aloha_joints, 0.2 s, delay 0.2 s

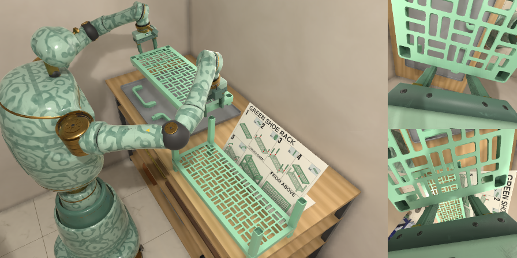R joints 108 44 -76 83 140 -136 -2, 563 -293 1108, 10 -2 -99, 99 3 10, 70. L joints 106 42 -72 87 143 -140 10, 551 259 1109, 10 2 -100, -100 -2 -10, 70. Torso joints 292. Base. Camera 37 -1010 1825, 38 63 -68, 85 -53 -1
[1.842, 0.729, -1.264, 1.518, 2.490, -2.440, 0.175, 0.63, 1.884, 0.771, -1.334, 1.444, 2.445, -2.372, -0.033, 0.64, 0.292, 0.000, 0.000, 0.000]

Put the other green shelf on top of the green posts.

[1.840, 0.714, -1.258, 1.526, 2.491, -2.416, 0.189, 0.63, 1.888, 0.754, -1.338, 1.446, 2.461, -2.353, -0.008, 0.64, 0.292, 0.000, -0.014, 0.000]
